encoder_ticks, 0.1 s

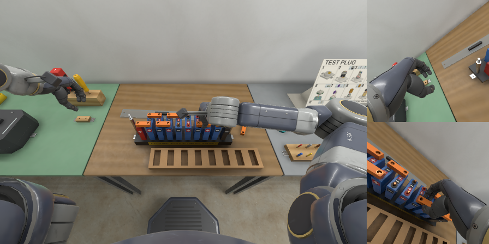R joints 35 80 -91 121 44 -90 83, 433 -82 163, 0 0 -100, 100 0 0, 18, tips 14 31 124, 24 63 125, 6 63 125, -10 43 56, -22 42 51. L joints 90 95 -77 107 87 -66 20, 450 382 262, 0 0 -100, -100 0 0, 29, tips 14 -25 124, 24 -69 125, 6 -69 125, -10 -40 66, -21 -39 60. Torso joints 576. Base. Head 0 54. Camera 106 1 627, 58 0 -81, 0 -100 0
2452,2958,1013,3419,2546,1022,2993,18,14,31,124,24,63,125,6,63,125,-10,43,56,-22,42,51,3072,3128,1170,3268,3033,1301,2277,29,14,-25,124,24,-69,125,6,-69,125,-10,-40,66,-21,-39,60,576,0,0,2048,2047,2667

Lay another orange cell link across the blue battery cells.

2452,2967,1033,3421,2565,1017,2979,21,14,28,124,24,66,125,6,66,125,-11,43,56,-22,42,50,3072,3128,1170,3268,3032,1301,2277,29,15,-24,124,24,-69,125,6,-69,125,-10,-40,66,-21,-39,60,576,0,0,2048,2047,2667
